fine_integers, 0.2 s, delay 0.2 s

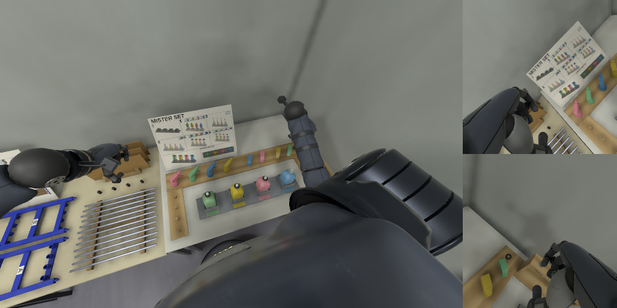R 377 -566 237, 0 0 -100, -14 -99 0, 22, tips 17 21 106, 17 72 108, 7 43 74, -10 40 66, -21 39 60. L 500 120 373, 0 0 -100, -88 48 0, 24, tips 16 -20 106, 17 -74 107, 6 -44 74, -10 -40 66, -21 -39 59. Base. Head -31 56. Camera 111 -37 829, 48 -29 -83, -52 -85 0
37711,-56629,23749,-31309,2219,-39,2190,1654,2102,10632,1705,7247,10819,663,4337,7366,-958,4043,6599,-2130,3919,5957,49968,11973,37316,-16013,26974,-18,2433,1637,-1966,10641,1661,-7415,10737,643,-4383,7391,-962,-4016,6578,-2120,-3888,5933,0,0,0,-5473,9797

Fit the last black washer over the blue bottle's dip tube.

39100,-61020,25151,-30655,6959,23,2197,1676,2106,10633,1707,7253,10814,664,4338,7377,-966,4070,6557,-2119,3929,5958,49966,11986,37316,-16014,26980,-16,2422,1632,-1959,10642,1664,-7419,10733,645,-4397,7350,-968,-4016,6546,-2093,-3892,5853,1,-5,0,-5465,9795
